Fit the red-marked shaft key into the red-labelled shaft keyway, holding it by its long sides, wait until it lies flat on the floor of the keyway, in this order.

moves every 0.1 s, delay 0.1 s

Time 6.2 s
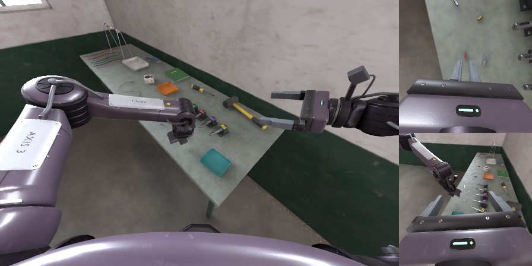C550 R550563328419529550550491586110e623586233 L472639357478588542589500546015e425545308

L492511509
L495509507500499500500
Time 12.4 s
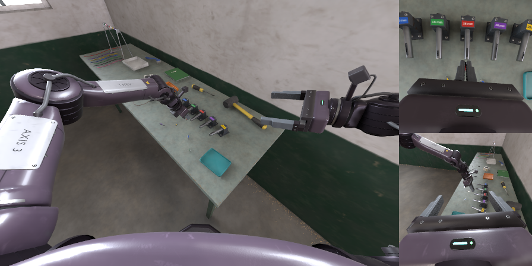C550 R550563328419529550550491586110e623586233 L484632391536588530565500424004e423541307

hold
L499499499
hold
L499499499
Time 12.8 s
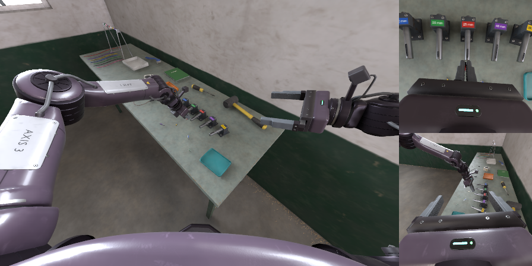C550 R550563328419529550550491586110e623586233 L484632391537588531565500424004e424542307

hold
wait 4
L504499502
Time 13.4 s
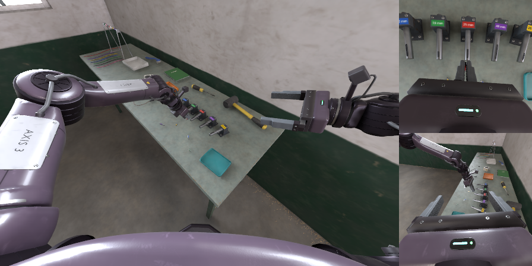C550 R550563328419529550550491586110e623586233 L484632391536588531565500424004e424542307

L509499505500499501500
L512499507500498501500
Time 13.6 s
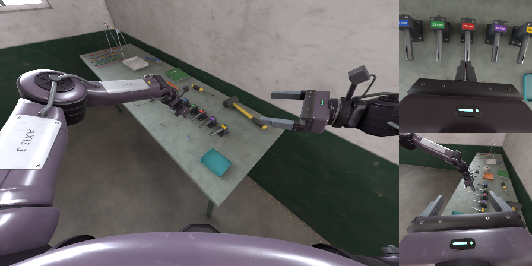C550 R550563328419529550550491586110e624586233 L486632392536588531565500424004e425542308

L513500508500497500500
L510501506
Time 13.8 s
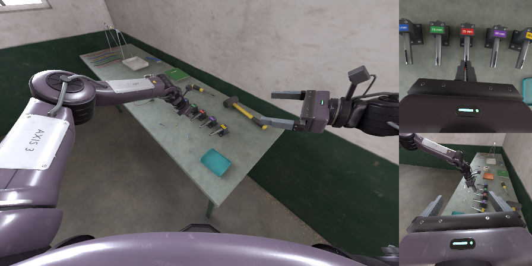C550 R550563328419529550550491586110e623586233 L489632394535588531566500425004e429543308

L507501504501499500500
L503502502
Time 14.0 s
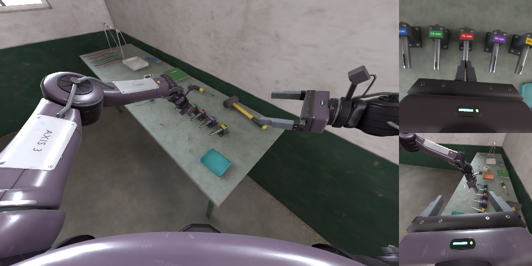C550 R550563328419529550550491586110e623586233 L491633395535588532567500426004e432544309

L500503500
L499502499
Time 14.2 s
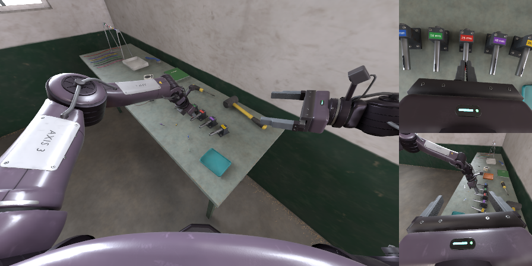C550 R550563328419529550550491586110e623586233 L492634396535588532567500426004e433545310

L499501498
hold
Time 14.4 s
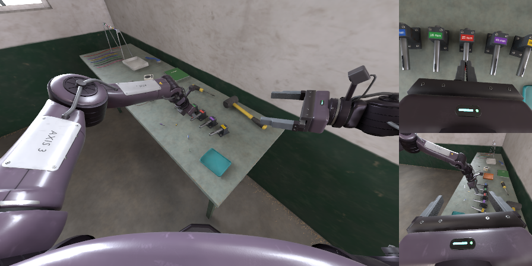C550 R550563328419529550550491586110e623586233 L492634396535588532567500426004e434545310

hold
L499499499
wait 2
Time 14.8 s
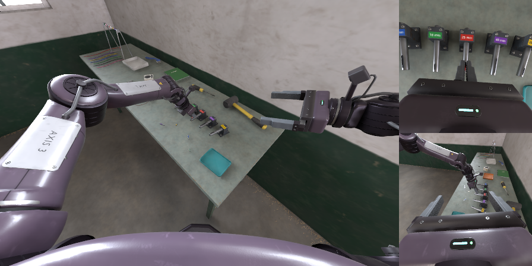C550 R550563328419529550550491586110e623586233 L492634396535588532567500426004e434545310

L499500499
hold
L499501498
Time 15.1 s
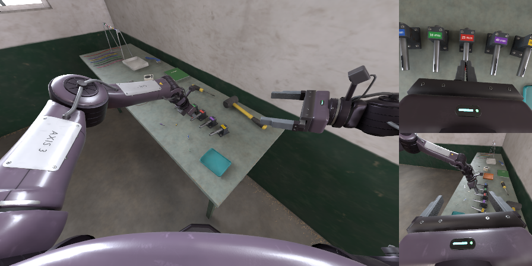C550 R550563328419529550550491586110e623586233 L492635396535588532567500426004e434546310

hold
L499501499
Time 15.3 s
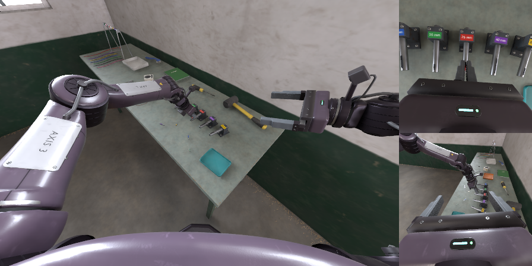C550 R550563328419529550550491586110e623586233 L492635396535588532567501426004e434546310

L499501499
hold
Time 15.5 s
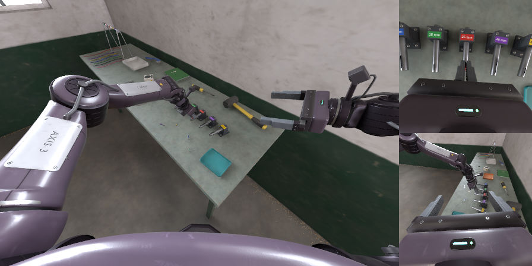C550 R550563328419529550550491586110e623586233 L492635396535588532567500426004e434546310

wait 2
L499501499
L499502499
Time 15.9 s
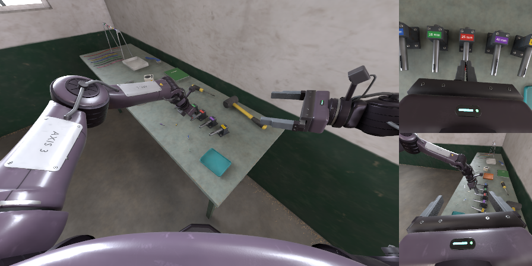C550 R550563328419529550550491586110e623586233 L492635396535588532567500426004e434546310

hold
hold
L498501498
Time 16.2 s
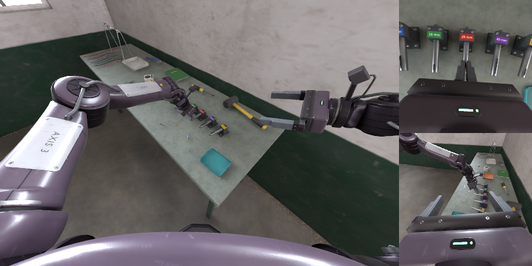C550 R550563328419529550550491586110e623586234 L492636397535588532568500426004e434546310

L497501497
L496501496
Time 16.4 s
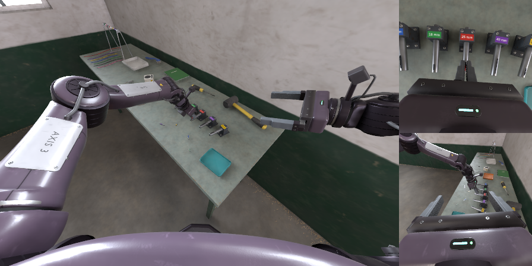C550 R550563328419529550550491586110e623586233 L492636396535588532567500426004e434546310

L496500496
hold
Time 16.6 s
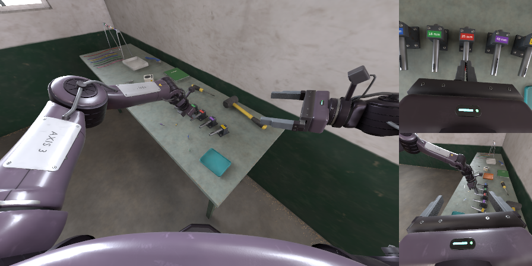C550 R550563328419529550550491586110e623586233 L491636396535588533567501426004e433546310

hold
hold
L498500497
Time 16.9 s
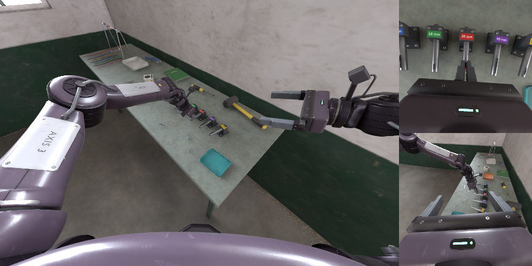C550 R550563328419529550550491586110e623586233 L491636396535588533567501426004e432546309

L498501498
L499501498
L498502498
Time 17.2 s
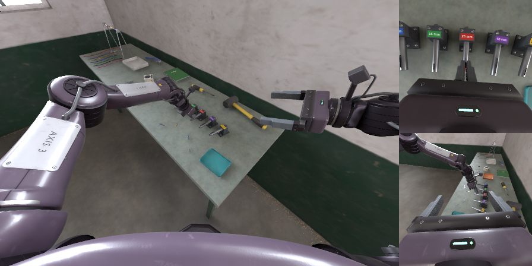C550 R549563328419529550550491586110e623586233 L492636396535588533567500426004e433546310

hold
hold
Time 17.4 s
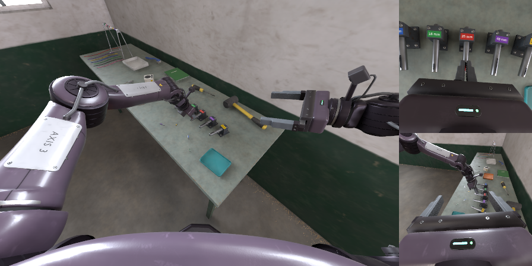C550 R550563328419529550550491586110e623586233 L492636396535588533567500426004e433546310

hold
hold
hold
L499499499500500500500
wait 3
L499499499500500500518
hold
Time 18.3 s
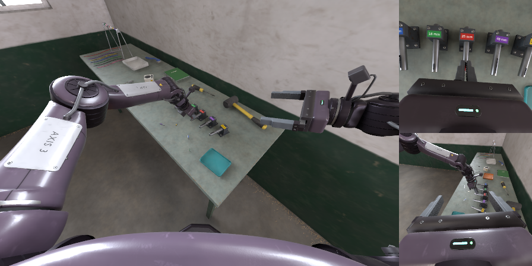C550 R550563328419529550550491586110e623586233 L492636396535588532567500426004e434546310

hold
hold
hold
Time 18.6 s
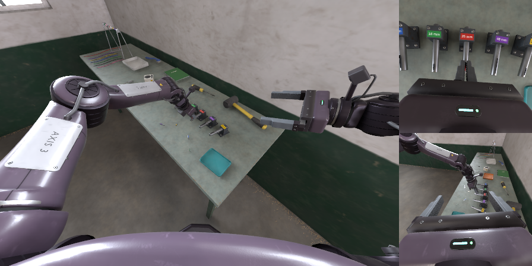C550 R550563328419529550550491586110e623586233 L492636396535588532567500426008e434546310

hold
L499498498
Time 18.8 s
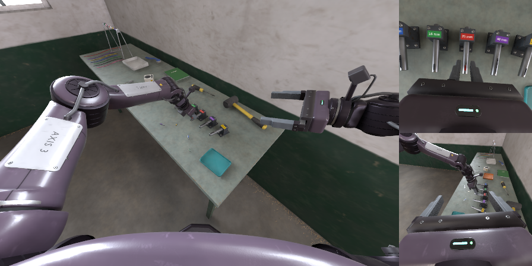C550 R550563328419529550550491586110e623586233 L492636396535588532567500426022e434546310

L498497497
L497492497
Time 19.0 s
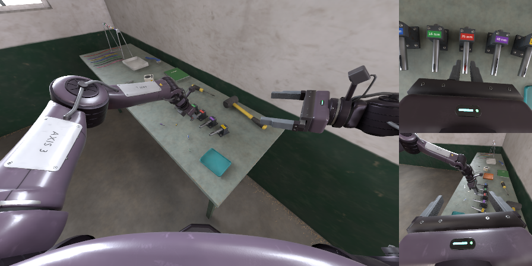C550 R550563328419529550550491586110e623586233 L492635396535588532567500426022e434546310

L496484496
L494478494
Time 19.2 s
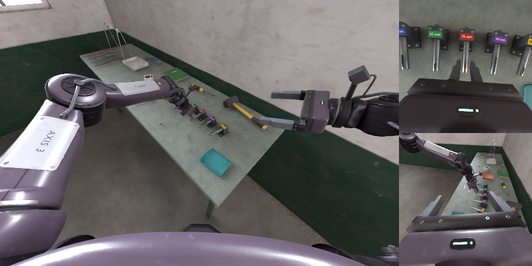C550 R550563328419529550550491586110e623586233 L491633396535588532567500426022e433545309

L490474491
L489473489
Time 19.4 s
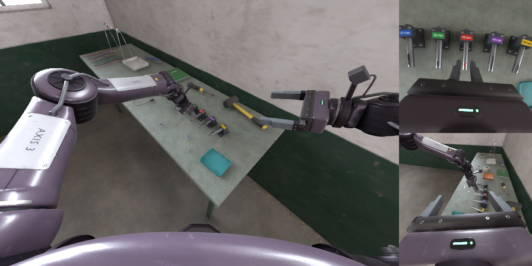C550 R550563328419529550550491586110e623586233 L490628394535588532567500426022e430542309

L488478489
L490485491
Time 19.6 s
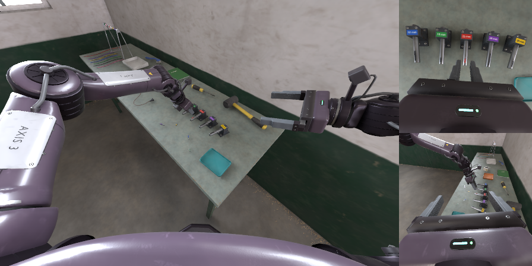C550 R550563328419529550550491586110e623586233 L488622392535588533568501426022e426538307

L493491494
L496495495
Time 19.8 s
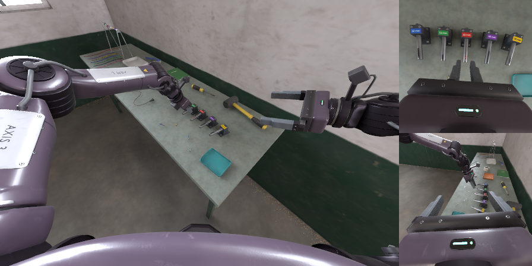C550 R550563328419529550550491586110e623586233 L486620391535588532568500426022e423535306

hold
hold
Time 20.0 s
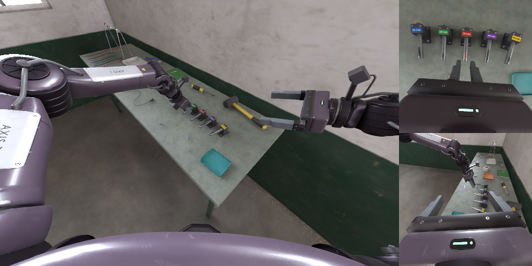C550 R550563328419529550550491586110e623586233 L485619390535588532568500426022e422535305

hold
hold
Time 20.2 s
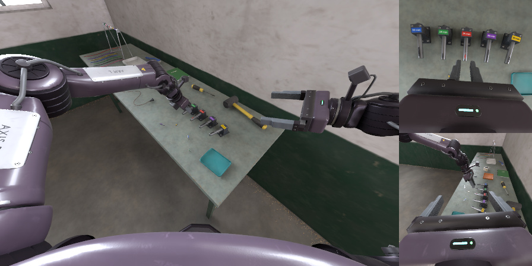C550 R550563328419529550550491586110e623586233 L485619390535588532568500426022e422534305

L499499499
hold
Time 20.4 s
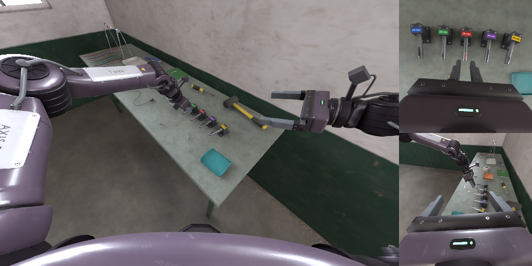C550 R550563328419529550550491586110e623586233 L485619390535588532568500426022e422534305

hold
hold
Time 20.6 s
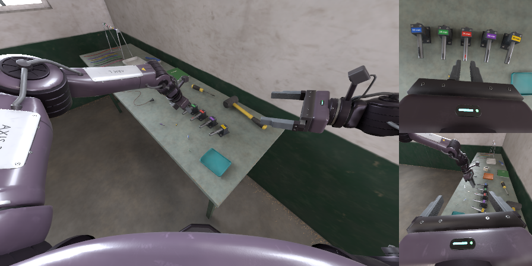C550 R550563328419529550550491586110e623586233 L485619390535588532568500426022e422534305

hold
hold
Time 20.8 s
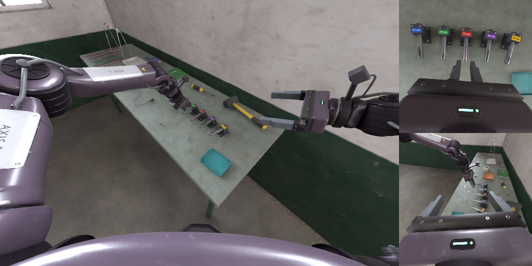C550 R550563328419529550550491586110e623586233 L485619390535588532568500426022e422534305

hold
hold
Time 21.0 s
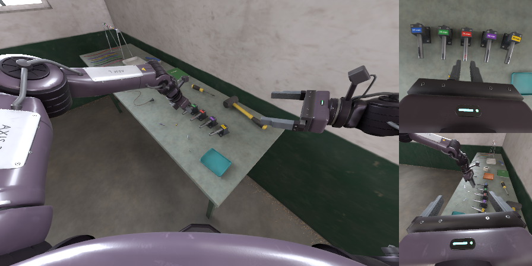C550 R550563328419529550550491586110e623586233 L485619390535588532567500426022e422534305

hold
hold
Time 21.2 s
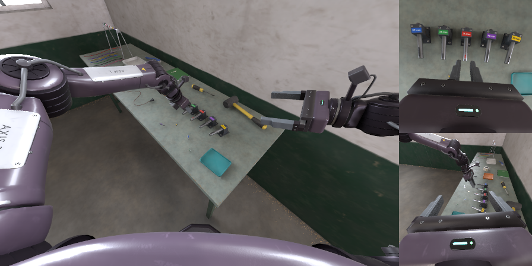C550 R550563328419529550550491586110e623586233 L485619390535588532567500426022e422534305

hold
hold
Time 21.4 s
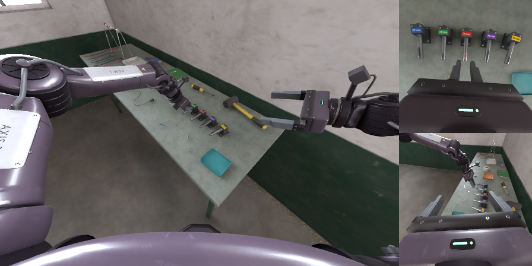C550 R550563328419529550550491586110e623586233 L485619390535588532567500426022e422534305

hold
hold
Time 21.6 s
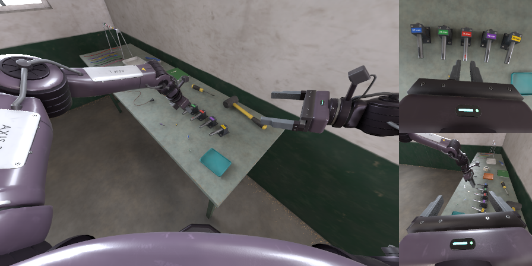C550 R550563328419529550550491586110e623586233 L485619390535588532567500426022e422534305

hold
hold
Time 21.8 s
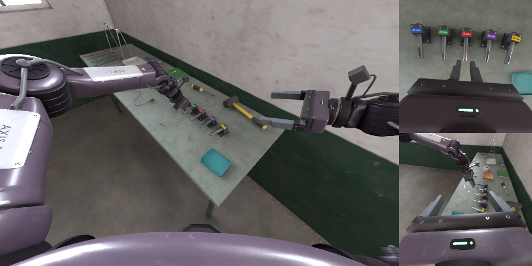C550 R550563328419529550550491586110e623586233 L485619390535588532567500426022e422534305

hold
hold
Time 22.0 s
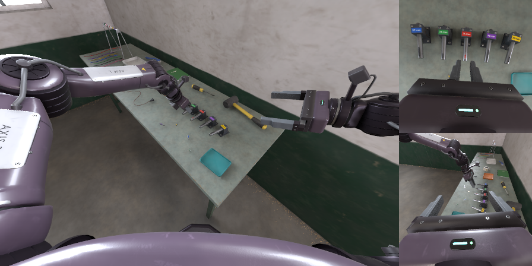C550 R550563328419529550550491586110e623586233 L485619390535588532567500426022e422534305

hold
hold
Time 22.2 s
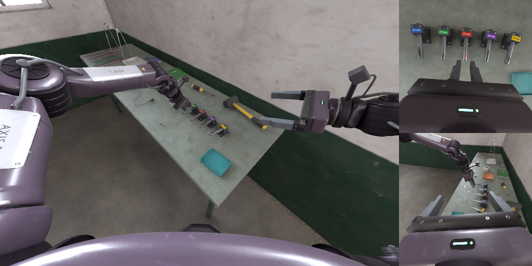C550 R550563328419529550550491586110e623586233 L485619390535588532567500426022e422534305

hold
hold
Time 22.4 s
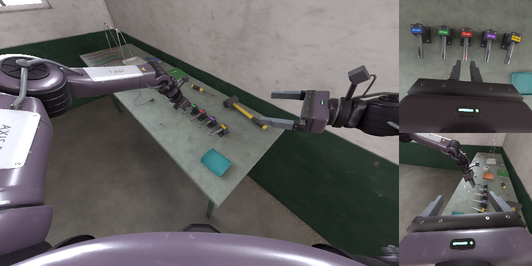C550 R550563328419529550550491586110e623586233 L485619390535588532567500426022e422534305

done
